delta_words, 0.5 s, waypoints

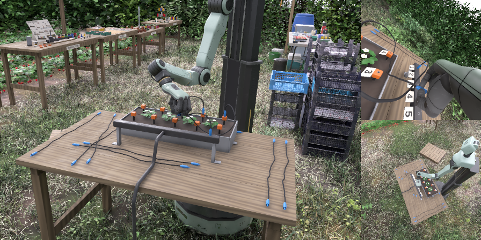R 18 555 1404, 5 98 -18, 78 -15 -60, 0, tips 22 44 128, 25 66 131, 8 54 76, -13 51 68. Base. Camera 1507, 1 38 93, 100 -3 0

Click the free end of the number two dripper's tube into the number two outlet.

R right 30 down 40 near 73 tipaway 7 ccw 14 tipleft 1t504523487i505478485m500500500r500499501 B500500500
